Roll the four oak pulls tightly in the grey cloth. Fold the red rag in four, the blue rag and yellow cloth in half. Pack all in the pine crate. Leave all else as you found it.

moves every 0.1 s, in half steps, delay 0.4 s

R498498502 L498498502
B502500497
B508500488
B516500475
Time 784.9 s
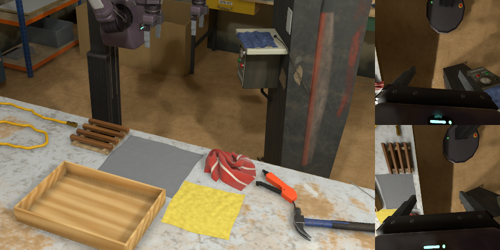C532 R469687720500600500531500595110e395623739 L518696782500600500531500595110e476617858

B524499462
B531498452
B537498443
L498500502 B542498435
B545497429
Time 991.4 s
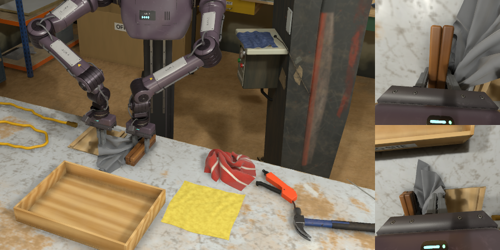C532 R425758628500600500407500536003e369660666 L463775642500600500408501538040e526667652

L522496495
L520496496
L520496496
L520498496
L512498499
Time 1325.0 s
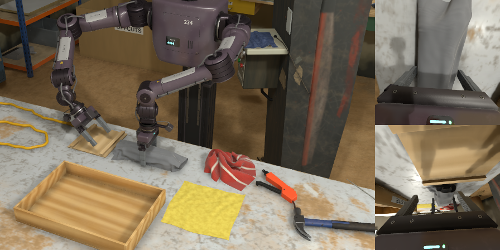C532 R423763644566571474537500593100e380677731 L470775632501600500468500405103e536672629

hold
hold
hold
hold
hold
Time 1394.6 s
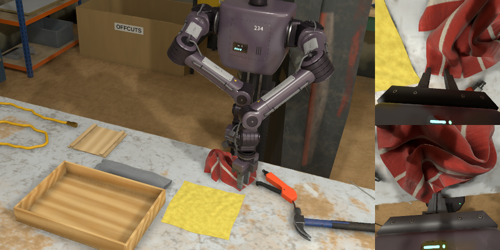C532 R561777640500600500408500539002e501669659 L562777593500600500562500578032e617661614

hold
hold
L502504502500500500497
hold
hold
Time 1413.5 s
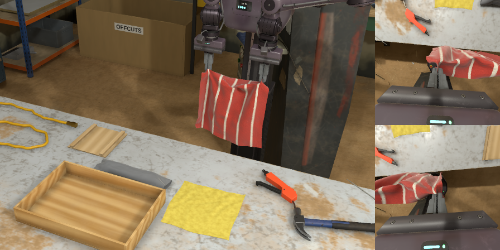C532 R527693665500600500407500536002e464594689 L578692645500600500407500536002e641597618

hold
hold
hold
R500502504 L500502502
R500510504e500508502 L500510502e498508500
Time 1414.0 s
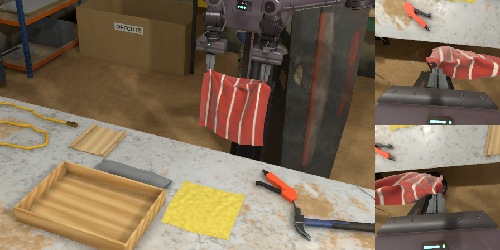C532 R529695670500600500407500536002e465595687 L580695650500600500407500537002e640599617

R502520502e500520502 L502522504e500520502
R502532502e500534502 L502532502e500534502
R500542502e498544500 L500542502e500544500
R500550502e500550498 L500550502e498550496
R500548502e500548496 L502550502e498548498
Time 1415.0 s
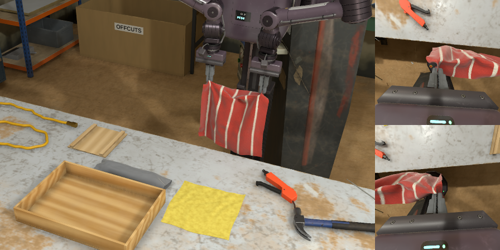C532 R529708670500600500407500536002e465608687 L580708650500600501407500537002e639611617

R500538502e498542500 L500538502e500540500
R500536502e498540500 L500536502e500538500
R500536502e500538500 L502536502e500538500
R502534502e500534502 L502534502e500536500
R502536502e500538502 L500536502e500538500
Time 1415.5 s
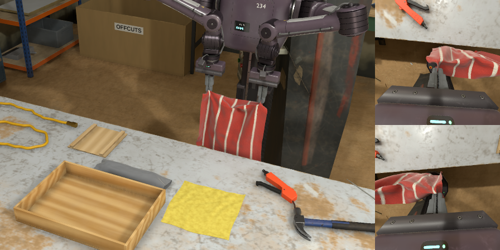C532 R529719670500600500407500536002e465618687 L580719650500600500407500537002e639622617

R500538502e498542502 L500538502e500542500
R500538502e498540502 L500538502e500540500
R500536502e500538502 L500536502e500538500
R500530502e498536504 L502530502e502536502
R502520502e499528506 L502520502e504528502
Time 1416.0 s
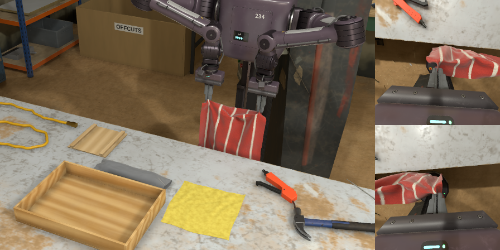C532 R529730670500600500407500536002e465629687 L580729650500600500407500537002e639632617

R502508504
hold
L500500504
hold
hold
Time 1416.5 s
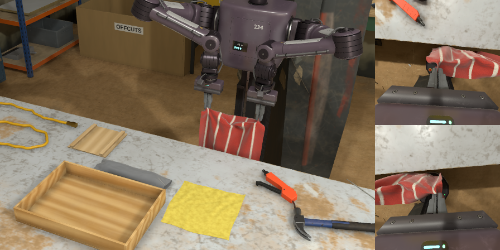C532 R529739670500600500407500536002e465639687 L580738650500600501407500537002e640642617

hold
hold
hold
hold
hold
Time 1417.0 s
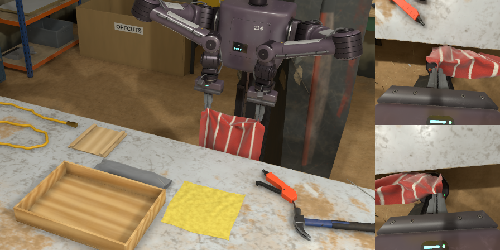C532 R529739670500600500407500536002e465639687 L580738650500600501407500537002e640642617

hold
hold
hold
hold
hold
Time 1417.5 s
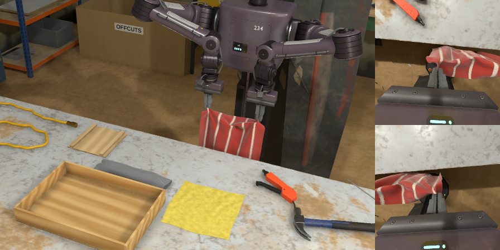C532 R529739670500600500407500536002e465639687 L580739650500600501407500537002e640642617

hold
hold
hold
hold
hold
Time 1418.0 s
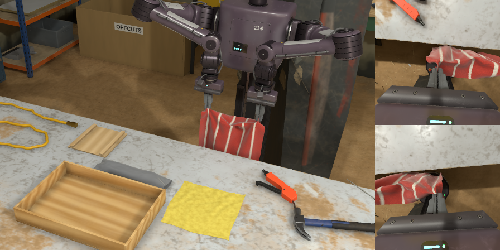C532 R529739670500600500407500536002e465639687 L580739650500600501407500537002e640642617

R495518491 L495520493
R488538481 L488540483
R483548478 L486548480
R484546480498500500500 L484546480
R484544482 L486544482
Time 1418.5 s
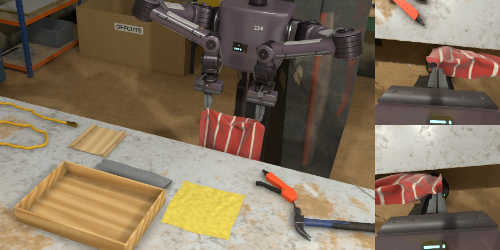C532 R529740669500600500407500536002e465640687 L579740649500600500407500536002e639643617

R484544480 L486544480498500500500
R480544466 L480544466
R476544452e507520487 L476544452
R473544445e508518485 L473544445e480518498
R473540445e507520487 L475542444
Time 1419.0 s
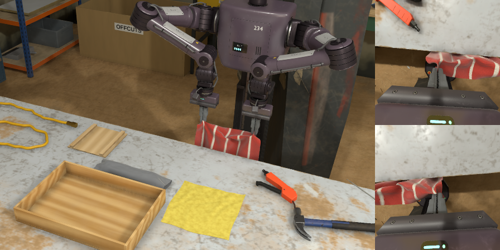C532 R524753663500600500407500536002e464648685 L575753643500600500407500536002e634651614

R473524445e509512487 L473522443
R475506440 L473506443
R475498440 L473498441
R473498441 L473498441
R473498439 L473498439
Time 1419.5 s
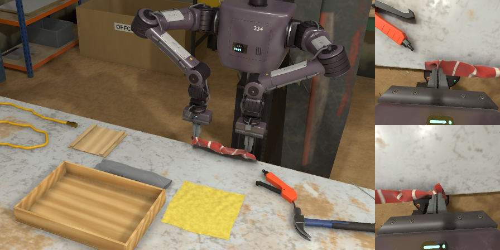C532 R517764650500600500407500536002e465652682 L569764630500600500407500537002e630656614

R475496438 L473498441
R475490442 L477492442
R478486446 L479484444
R480484448 L480482446
R480482446e528492477 L478482448
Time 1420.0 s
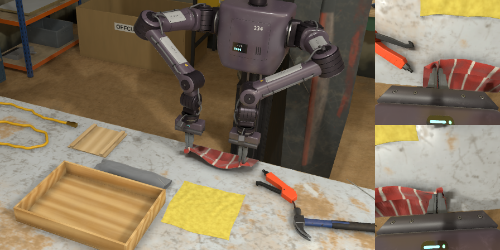C532 R509764631500600500407500536002e469653678 L560764611500600500407500537002e624656613

R478482446 L478484446
R480482446 L480484446e460492507
R480486448 L480486448e460496507
R480488448 L480484448
R480488450 L482486450
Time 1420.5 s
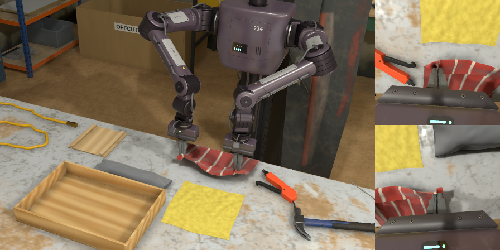C532 R503760615500600500407500536002e474652673 L554760595500600500407500537002e617655614

R483488454 L483488454
R491490473 L489492473
hold
R500498504
hold
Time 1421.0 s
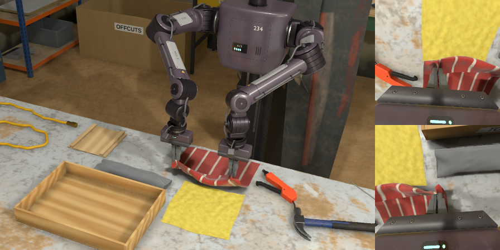C532 R497757600500600500407500536002e483653667 L548757580500600500407500537002e607655616

hold
hold
L502502502
R500500504 L504502502
hold
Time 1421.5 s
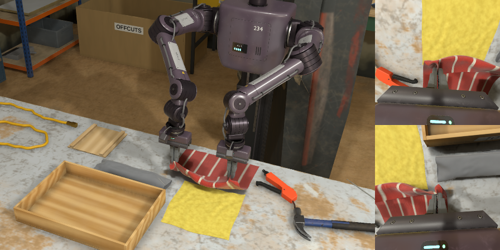C532 R497756599500600500407500536002e483653666 L548756579500600500407500537002e606655616

hold
hold
R511488523 L511484523
R519476544 L519470544
R522468552 L522464554
R522472554 L522468554
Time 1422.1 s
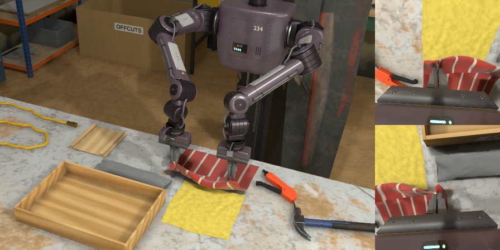C532 R497757599500600500407500536002e483653666 L548757579500600500407500537002e606656616

R520484552 L524482554
R520498552 L525494556
R522502552 L525500558
R522504554 L525502560
R522514554e487502512 L525514558e520500500
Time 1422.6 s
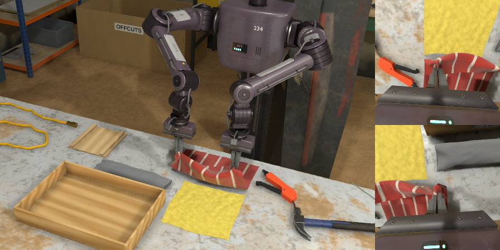C532 R501751609500600499407500536002e476648672 L552750589500600499407500537002e616650615

R522528554e491508507 L525526556
R520536552 L524534554
R520536548 L522538552
R519538542 L519540546
R516540536 L517542540
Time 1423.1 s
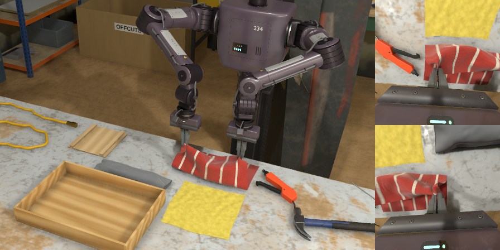C532 R507753623500600500407500536002e470647678 L559751605500600500407500537002e625649614

R514540533 L516544534
R512540531 L516544532
R511536523 L513540525
R508530515e502528496 L508534517
R503528512e494534503 L506532513
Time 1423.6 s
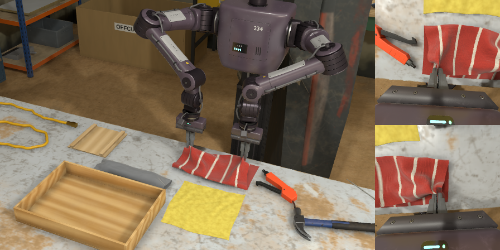C532 R512764636500600500407500536002e468654679 L564763618500600500407500537002e628656613

R503526510e496532500 L505530511
R503516508 L503518508
hold
hold
hold
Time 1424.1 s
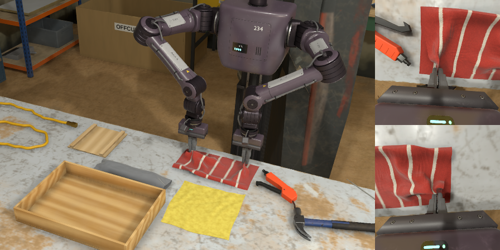C532 R514773641500600500407500536002e467660679 L567773623500600500407500536002e627661613

hold
hold
L500496500
R500498502
L500498502
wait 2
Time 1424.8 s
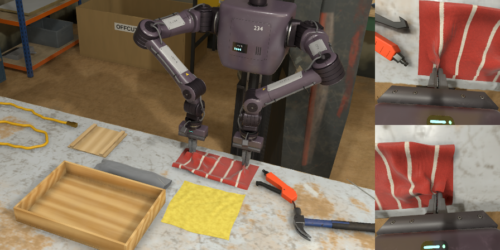C532 R514775641500600500407500536002e467662679 L567775624500600500407500537002e627663613

R501500508500500500490 L502502504500500500490
R504502514 L503502508
R504504518 L503502510
R502504516 L503504508
R501506510 L503508506
R501508506500500500510 L502508502500500500510
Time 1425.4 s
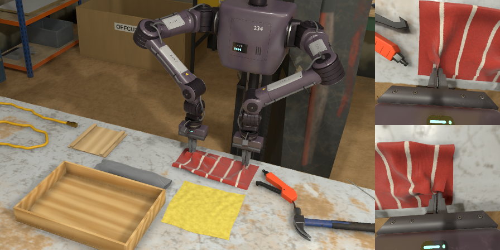C532 R514775642500600500407500536002e467662679 L567776624500600500407500537002e627663613

R498504504500500500506 L506506499500500500507
R496502504500500500510 L508502499500500500513
R494502503 L510502499
R493502505500500500516 L512504497500500500521
R491502505 L512502497
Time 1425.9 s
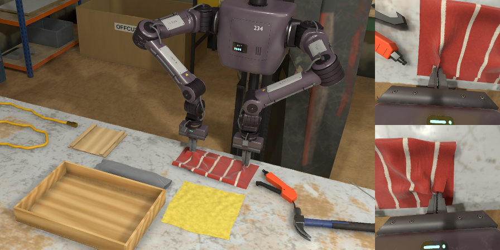C532 R515777645500600500407501536002e466663680 L568777625499600500407500537002e627664613

R493502505500500502507 L514502496500500498521
R493502505 L510502499
R493502505 L510502499
L510502499
hold
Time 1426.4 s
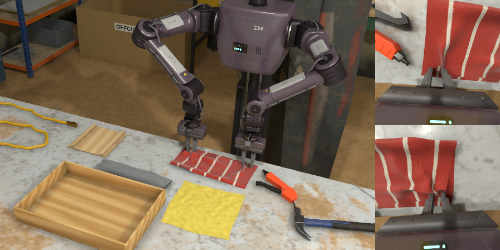C532 R513777645500600499407501537024e465663681 L570777625499600500407499537031e629664613

hold
hold
R498474502 L506474499
R498448502 L506448501
R503438506 L502438504e506458501
R506440513 L503440508e508464503
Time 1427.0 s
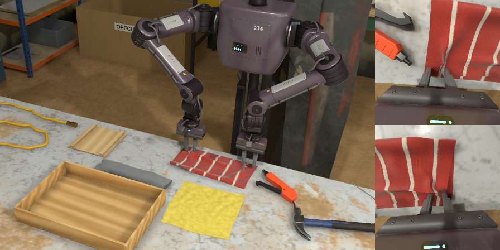C532 R512777646500600499407500536024e465663682 L570777624499600500407499537031e630663613

R505442511 L501442508e511468505
R503448512e497470510 L503448508
R503464506e497474506 L500464504
hold
hold
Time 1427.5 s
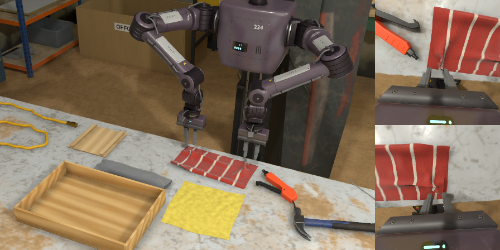C532 R512764647500600499407500536024e462655686 L571764625500600500407500537031e634654614

hold
R507516495500500500476 L498518498500500500469
R513534490 L496534496
R513542486 L495542494
R514540484 L493540491
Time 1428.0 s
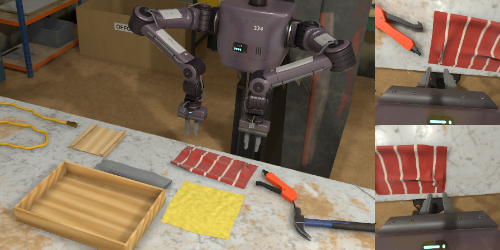C532 R513758648500600500407500537024e461652687 L571758625500600500407500537031e634651614

R515540486 L493540493
R513540488 L496540496
R507538493 L500538498
R502536498 L504536500
R500528500 L508528501
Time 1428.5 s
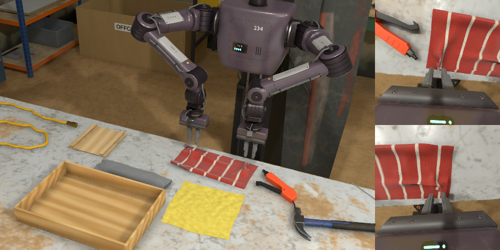C532 R515766645500600500407500536012e465657682 L570766624500600500407500537012e631656614

R500518502 L508516501
L506508501
R500502504
hold
R500502502
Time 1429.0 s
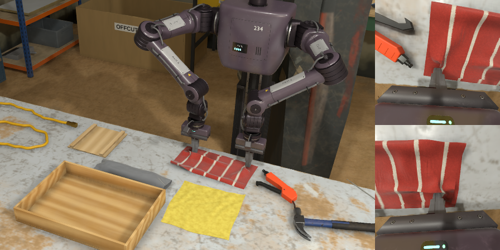C532 R517777643500600500407500537000e468664678 L570777623500600500407500537000e629663613

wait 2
R501502508 L508504503
R501502512 L512504503
R502502514 L514504502
R500502516 L517504504
R500502516e498494500 L519504504
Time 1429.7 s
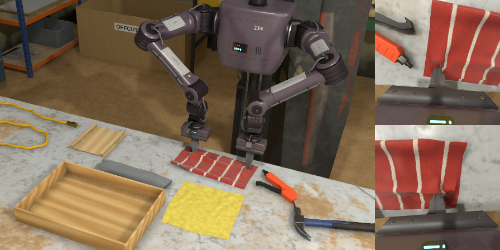C532 R517777643500600499407500537000e468664678 L570777623499600500407499537000e630663613

R500502516e500496500 L518504502e512508501
R500502516 L518504502e518518502
R498502516 L518504502e516516502
Le506510501
hold
